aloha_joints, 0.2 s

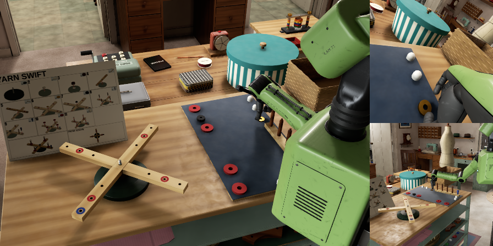R joints 24 38 68 -82 68, 513 -559 31, 0 0 -100, 16 -99 0, 24, tips 17 20 106, 17 74 107, 6 44 74, -10 40 66. Torso joints 768. Base. Camera -102 587 947, 53 -59 -60, -74 -67 1
[0.425, 0.657, 1.189, -1.432, 1.191, 0.25, 0.017, 0.020, 0.106, 0.017, 0.074, 0.107, 0.006, 0.044, 0.074, -0.010, 0.040, 0.066, 0.768, 0.000, 0.000, 0.000]

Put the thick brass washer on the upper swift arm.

[0.406, 0.646, 1.152, -1.356, 1.168, 0.25, 0.016, 0.020, 0.107, 0.016, 0.074, 0.108, 0.006, 0.044, 0.074, -0.010, 0.040, 0.066, 0.768, 0.000, 0.000, 0.000]
